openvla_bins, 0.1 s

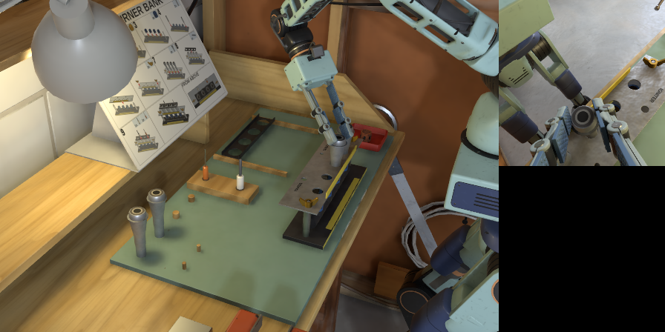R 194 -75 1365, 37 92 -15, -84 27 -47, 32. Base. Camera 835, 2 -85 -53

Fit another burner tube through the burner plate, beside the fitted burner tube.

128 128 128 128 128 128 86 128 128 128
